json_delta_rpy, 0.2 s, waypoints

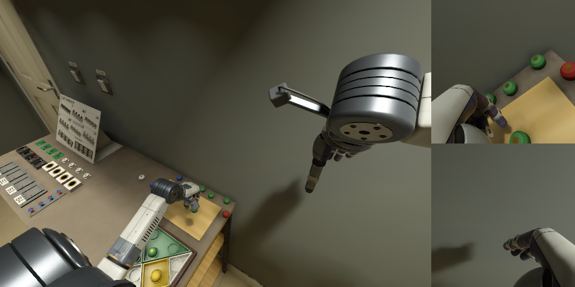R 470 5 467, 0 0 -100, 100 -9 0, 96, tips 15 -12 123, 21 106 124, 4 106 125, -13 107 122, -28 104 102. L 475 365 55, 0 0 -100, -100 1 0, 20, tips 15 -22 124, 15 -72 125, 6 -43 74, -10 -41 66, -22 -39 60. Base. Camera 125 44 751, 67 40 -62, 51 -86 0

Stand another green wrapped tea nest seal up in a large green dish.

{"right": {"position": {"x": -0.7, "y": 0.2, "z": 0.2}}, "left": {"position": {"x": 2.4, "y": 0.1, "z": -1.0}, "rotation": {"roll": 0.1, "pitch": -0.4, "yaw": 0.0}, "thumb": {"thumb_x": 0.1, "thumb_y": 0.2, "thumb_z": 0.0}, "index": {"index_x": -0.1, "index_y": 0.3, "index_z": -0.1}, "middle": {"middle_x": 0.0, "middle_y": -0.2, "middle_z": -0.4}, "ring": {"ring_x": 0.0, "ring_y": -0.1, "ring_z": -0.6}, "little": {"little_x": 0.2, "little_y": -0.4, "little_z": -0.4}}, "base": {"forward": -0.1, "left": 0.0, "turn_left": 0.0}}
